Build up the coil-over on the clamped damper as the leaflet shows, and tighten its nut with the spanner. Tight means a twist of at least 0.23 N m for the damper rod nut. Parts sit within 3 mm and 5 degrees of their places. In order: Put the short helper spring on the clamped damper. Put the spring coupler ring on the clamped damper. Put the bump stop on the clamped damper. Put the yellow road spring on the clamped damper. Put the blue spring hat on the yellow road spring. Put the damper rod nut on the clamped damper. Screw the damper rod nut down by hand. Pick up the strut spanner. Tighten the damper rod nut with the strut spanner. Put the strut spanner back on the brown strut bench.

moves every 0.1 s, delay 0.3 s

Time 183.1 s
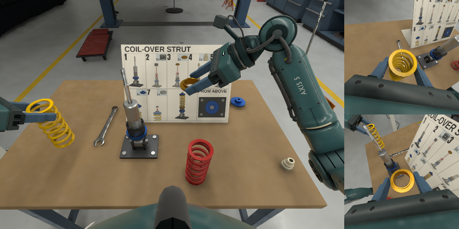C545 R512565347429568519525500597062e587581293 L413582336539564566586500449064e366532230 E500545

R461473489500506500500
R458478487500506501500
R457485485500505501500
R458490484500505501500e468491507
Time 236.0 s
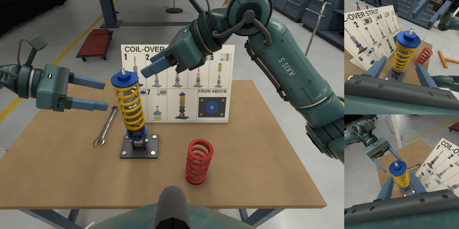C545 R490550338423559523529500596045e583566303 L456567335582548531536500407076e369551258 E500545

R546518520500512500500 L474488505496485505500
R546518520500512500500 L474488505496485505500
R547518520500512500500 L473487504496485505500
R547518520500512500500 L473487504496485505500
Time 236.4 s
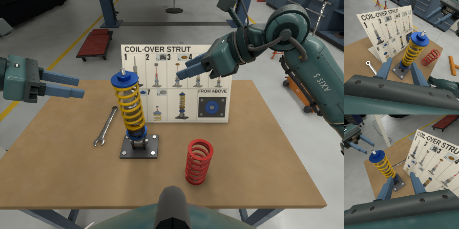C545 R511557346427558537545500589045e598570293 L443561337570555546556498417050e366543248 E500545

R546518520500512500500 L475488504497485505500
R545520521500512500500 L478490503497487505500
R544521522500513499500 L483492502498490504500
R543523523500513500500 L489495502498494502500
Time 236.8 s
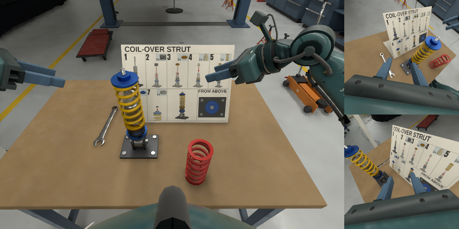C545 R531565355435558549560500580045e609573282 L431556338554563556573498432050e366540244 E500545

R542524523501512500500
R541526524501513500500
R540527525500513500500
R538528525500513500500
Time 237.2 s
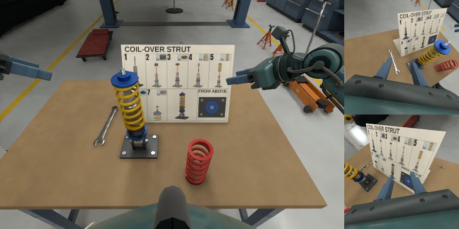C545 R551575365445558560574500567045e616574273 L425552339543567560582500442050e365539244 E500545

R536530526500513500500
R534531526500513500500
R533533526500513499500
R531534527501512500500
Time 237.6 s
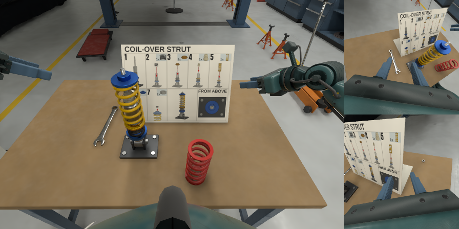C545 R568587375458558570586500551045e617576269 L425553339543567560581500442050e365539244 E500545

R530534528501512500500
R528534528500512500500
R525534528500512500500
R521531524500511499500
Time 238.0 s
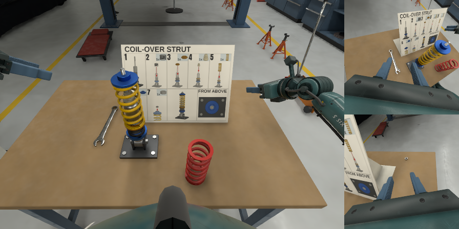C545 R583602387472557577594500534045e613580271 L425553339543567560581500442050e365539244 E500545

R515524518500509499500
R509514512501505500500
R503505505501502500500
hold
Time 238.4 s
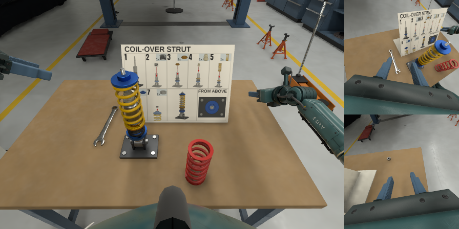C545 R594616398485558580598500518045e605583278 L425553339543567560581500442050e365539244 E500545

R500500500
hold
hold
hold
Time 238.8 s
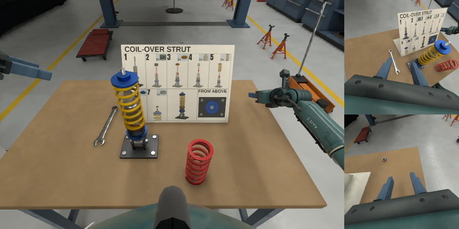C545 R595619400488557581599500515045e602584280 L425553339543567560581500442050e365539244 E500545

hold
hold
L500501499
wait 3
B503499505
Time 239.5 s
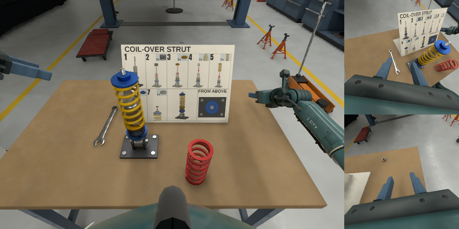C545 R595619400488557581599500515045e602584280 L425553339543567560581500442050e365539244 E500545

B513496519
B525492536
B531490545
R500501501 B529491542
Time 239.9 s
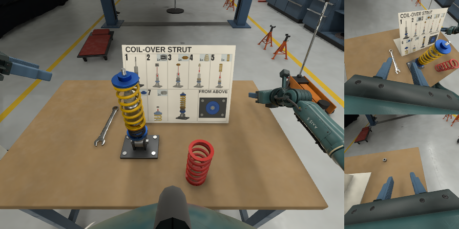C544 R595619400488557581599500515045e602584281 L425553339543567560581500442050e365539244 E500545

B519494528
hold
L500499499
hold
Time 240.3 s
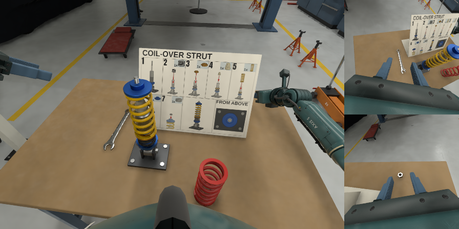C545 R595619400488557581599500515045e602584278 L425553339543567560581500442050e365539244 E500545

hold
hold
hold
R499507506500503500490
